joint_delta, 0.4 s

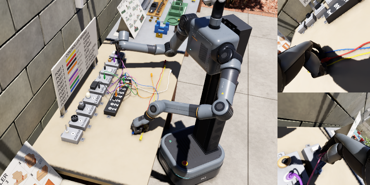R joints 3 21 19 94 -22 -96 74, 412 -593 75, -3 -6 -100, -13 -99 6, 2, tips 17 35 124, 24 54 126, 6 54 125, -14 42 56. L joints 39 54 -69 102 34 -48 45, 562 152 2, -8 9 -99, -91 41 11, 9, tips 17 -28 108, 25 -64 109, 6 -44 75, -13 -40 67. Torso joints 744. Base. Camera 1090 1214 1361, -32 -67 -66, -91 41 3

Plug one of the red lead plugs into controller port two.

R499498498489499510505498t504528488i499483493m500486492r500499500 L502497498495503498498501t500500500i500497501m500500500r500500500 B500500500
